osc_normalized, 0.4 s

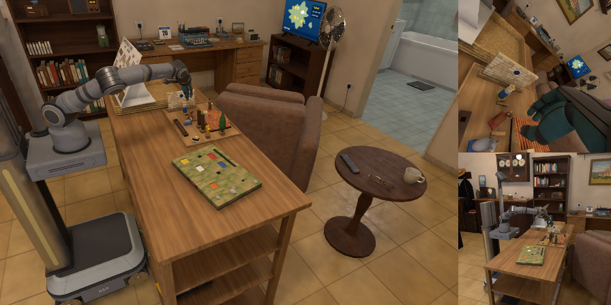R 620 96 156, 10 0 -100, 58 82 6, 17, tips 13 24 104, 18 54 105, 4 54 105. Base. Camera 192 -1170 752, 39 72 -58, 89 -45 4

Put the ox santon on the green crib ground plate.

[-0.045, 0.031, -0.110, -0.067, -0.167, 0.395, 0.02, 0.000, -0.070, 0.002, 0.000, 0.068, 0.000, 0.000, 0.068, 0.000, 0.000, 0.000, 0.000]
